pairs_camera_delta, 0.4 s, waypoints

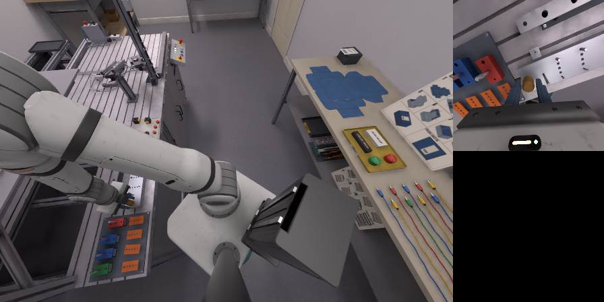R -424 223 655, 0 48 88, 17 -86 48, 31. Base. Camera 734, 0 -49 -87

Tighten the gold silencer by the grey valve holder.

position x=+0 y=+0 z=+0 rotation rx=+0.0 ry=-0.5 rz=-0.8 grip=-31 | base forward=+0 left=+0 turn_left=+0.0
